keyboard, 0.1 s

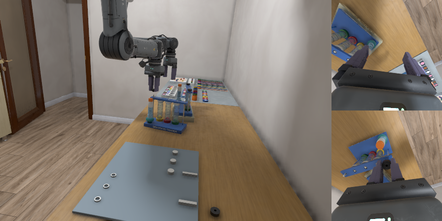R -49 232 1063, 0 100 0, -87 1 50, 24. L 34 206 1347, 0 100 0, -51 0 86, 94. Base. Camera 428, 2 31 95, 100 -6 0

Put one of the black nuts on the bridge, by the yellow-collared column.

R> f3 w3 x24
